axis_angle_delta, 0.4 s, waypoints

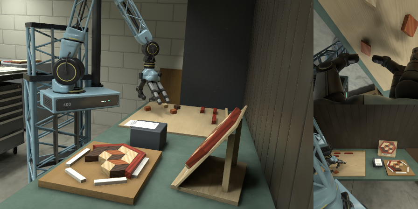R 230 370 67, 1 -1 -100, 99 11 1, 33, tips 0 -30 158, 30 125 157, 0 27 160, -30 125 157. Base. Camera 1388 -508 361, -76 62 -21, 62 78 6

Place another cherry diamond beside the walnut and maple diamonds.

position: -0.1 0.4 -4.0; rotation: 0.36 0.68 0.64 1.3; gripper: 3.3; thumb: 0.0 0.0 0.0; index: 0.0 0.0 0.0; middle: 0.0 0.1 0.0; ring: 0.0 0.0 0.0
base: 0.0 0.0 0.0
